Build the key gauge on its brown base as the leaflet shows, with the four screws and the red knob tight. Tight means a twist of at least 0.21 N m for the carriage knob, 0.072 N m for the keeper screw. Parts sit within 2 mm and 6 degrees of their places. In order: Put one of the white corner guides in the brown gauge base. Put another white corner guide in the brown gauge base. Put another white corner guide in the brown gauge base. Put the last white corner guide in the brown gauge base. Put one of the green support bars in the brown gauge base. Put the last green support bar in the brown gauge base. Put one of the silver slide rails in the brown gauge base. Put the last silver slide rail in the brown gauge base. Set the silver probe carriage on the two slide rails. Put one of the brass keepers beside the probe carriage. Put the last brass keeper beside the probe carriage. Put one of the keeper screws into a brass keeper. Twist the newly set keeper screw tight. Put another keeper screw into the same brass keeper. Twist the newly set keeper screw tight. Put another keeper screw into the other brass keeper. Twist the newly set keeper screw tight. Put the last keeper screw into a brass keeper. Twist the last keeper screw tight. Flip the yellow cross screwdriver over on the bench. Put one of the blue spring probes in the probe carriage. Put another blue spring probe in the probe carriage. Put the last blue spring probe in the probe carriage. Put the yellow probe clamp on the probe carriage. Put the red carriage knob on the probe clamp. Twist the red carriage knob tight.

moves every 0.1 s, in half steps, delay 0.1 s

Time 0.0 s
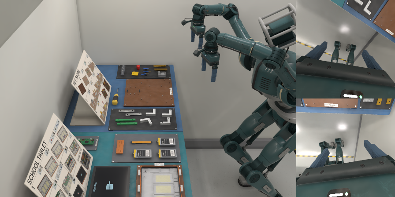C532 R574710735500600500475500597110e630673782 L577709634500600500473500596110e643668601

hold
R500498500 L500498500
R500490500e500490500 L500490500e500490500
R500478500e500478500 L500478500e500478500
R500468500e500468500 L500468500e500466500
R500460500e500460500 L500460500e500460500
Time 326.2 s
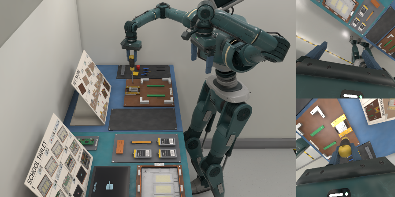C532 R476730722500600500405500532031e524670779 L552653548500600501465500594110e619632543

hold
R500500500
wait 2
R510500501
R522500500
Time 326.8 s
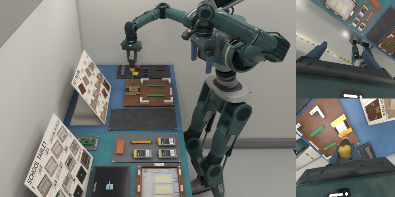C532 R476731721500600500405500532031e524670779 L552653548500600501465500594110e619632543

R534500499
R538500501
R530506501
R518510500
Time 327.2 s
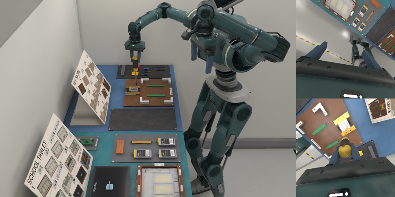C532 R482731721500600500405499532031e527670781 L552653548500600501465500594110e619632543

R508514499
R502512500500504500500
R500508500500528500500
R500506500500552500500
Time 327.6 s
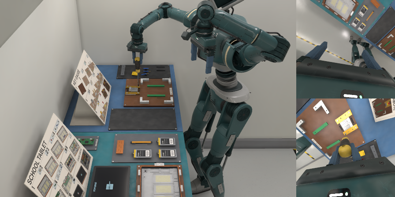C532 R485733721500600500406500533031e528671782 L552653548500600501465500594110e619632543

R500506500500566500500
R500506500500564500500
R500506500500540500500
R500506500500516500500
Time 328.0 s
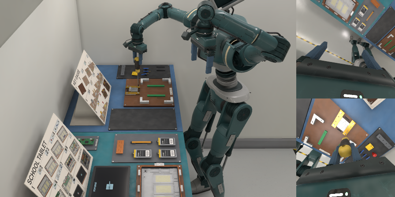C532 R485733721500600500427499568031e528671782 L553653548500600501465500594110e619632543

hold
hold
R500506500498528500500e500494502
R500506500498556500500
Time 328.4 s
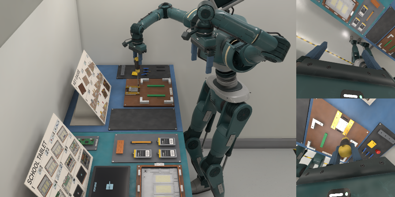C532 R485733721500600501432499573031e528671782 L553653548500600501465499594110e619632543

R500506500500566500500
R500506500500564500500
R500506500498540500500
R500506500498516500500
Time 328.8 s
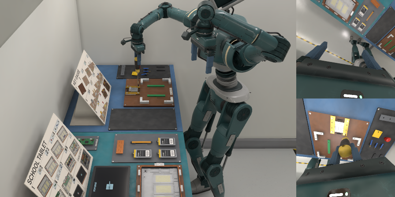C532 R485733721500600501468499595031e528670782 L553653548500600501465500594110e619631543

R500506500
hold
R500506500500504500500
R500506500500528500500
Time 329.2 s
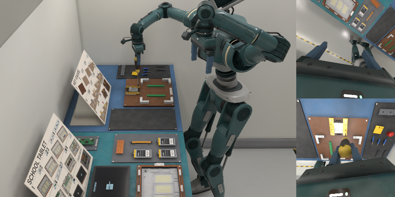C532 R485733721500600500476500597031e528671782 L553653548500600501465499594110e619631543

R500506500500554500500
R500506500498566500500
R500506500498564500500
R500504500500540500500
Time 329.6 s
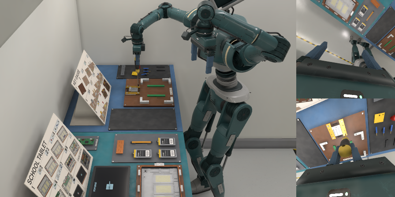C532 R485733721500600500513500599031e528671782 L552653548500600501465500594110e619631543

R500504500500516500500
hold
hold
R500504500500546500500
